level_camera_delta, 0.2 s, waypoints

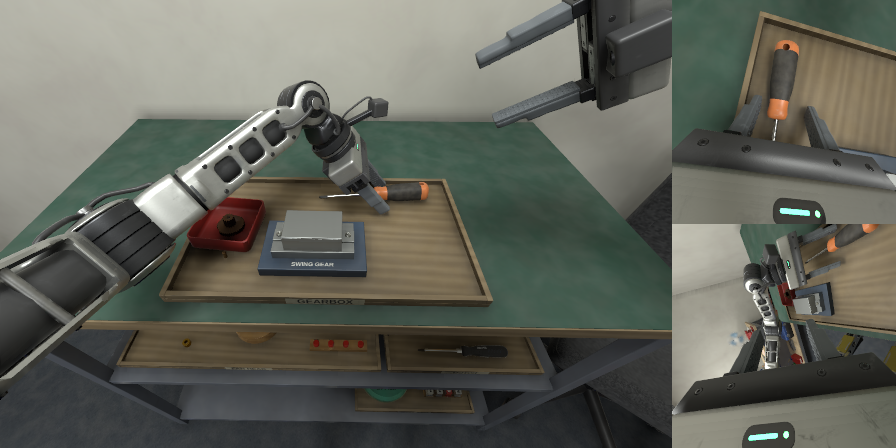R 168 119 309, -83 54 16, 53 84 -10, 60. L 81 349 410, 62 79 -1, -2 0 -100, 60. Base. Head 3 46. Camera 376, 0 72 69, 100 0 0

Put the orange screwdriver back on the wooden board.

R499500500499501500500 L500499500 B500500500
